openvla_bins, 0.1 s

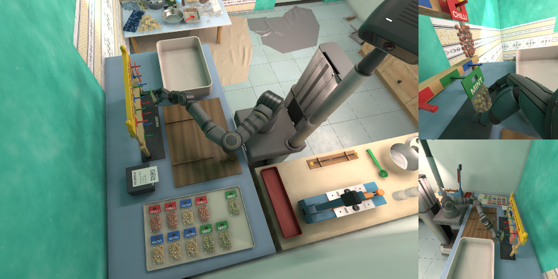R -295 -221 1112, -82 39 41, -21 -88 43, 31, tips 11 8 105, 13 67 105, 5 37 58. Base. Camera 1001, 3 -44 -90

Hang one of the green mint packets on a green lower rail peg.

128 128 128 128 128 128 52 128 128 128 128 128 128 128 128 128 128 128 128
